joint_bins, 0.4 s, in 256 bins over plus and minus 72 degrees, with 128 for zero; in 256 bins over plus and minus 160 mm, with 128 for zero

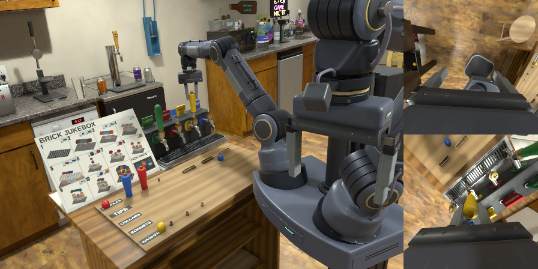R joints 66 26 -21 48 7 87 -160, 161 -744 262, 0 0 -100, 97 -23 0, 31. L joints -18 -5 -21 79 -22 104 17, 331 369 429, 0 0 -100, 42 -91 0, 110. Torso joints 514. Base. Camera 631 677 674, -31 -87 -38, -93 36 -8

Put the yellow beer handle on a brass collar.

127 128 128 129 128 127 128 48 128 128 128 128 128 128 128 255 128 128 128 128
